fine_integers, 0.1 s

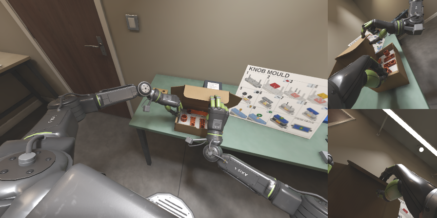R 554 -6 1017, 97 24 -8, 8 1 100, 29, tips 15 27 124, 23 71 125, 6 71 125, -10 40 66, -21 39 59. L 508 141 912, 13 -31 -94, -33 88 -34, 0, tips 15 -42 123, 24 -49 125, 6 -48 124, -10 -43 56, -22 -41 51. Base. Head 24 48. Camera 94 33 1423, 61 27 -75, 41 -91 0
55364,-607,101719,11472,14509,13471,2920,1504,2695,12424,2320,7089,12455,606,7140,12461,-990,4014,6550,-2122,3888,5950,50760,14122,91169,-5450,29795,-5150,0,1547,-4234,12350,2374,-4942,12510,638,-4804,12377,-1027,-4278,5583,-2211,-4142,5101,0,0,0,4178,8390

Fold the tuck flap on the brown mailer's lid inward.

55694,-712,101287,11546,14529,13381,2910,1504,2595,12424,2314,7142,12455,607,6990,12470,-997,4010,6556,-2098,3878,5962,50776,14136,91047,-5448,29795,-5140,0,1691,-5395,11906,2196,-4376,12282,576,-4358,12139,-1073,-4321,5621,-2174,-4166,5143,1,0,2,4166,8387
